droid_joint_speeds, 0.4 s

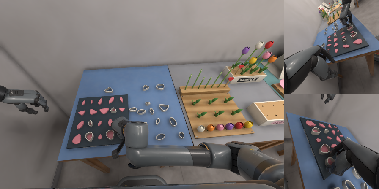R joints 24 28 -77 124 0 -74 53, 347 91 33, 1 1 -100, 78 62 1, 14, tips 17 25 123, 25 65 125, 6 45 65, -13 42 58. L joints -11 95 -4 99 130 -60 -74, 439 458 116, 0 0 -100, -43 90 0, 15, tips 16 -25 124, 25 -68 125, 6 -44 74, -13 -40 67. Torso joints 670. Base. Head -2 52. Camera 125 -2 618, 61 -2 -79, -3 -100 0

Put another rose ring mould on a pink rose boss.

[0.00, 0.00, 0.00, 0.00, 0.00, 0.00, 0.00, 0.82, -0.002, -0.014, 0.001, 0.000, 0.013, 0.003, 0.000, 0.000, 0.000, 0.000, 0.000, 0.000, 0.56, -0.35, -0.37, 0.28, -0.40, -0.28, 0.05, 0.80, 0.000, 0.000, 0.000, 0.000, 0.000, 0.000, 0.000, 0.000, 0.000, 0.000, 0.000, 0.000, 0.000, 0.000, 0.000, 0.000, 0.00, 0.00]
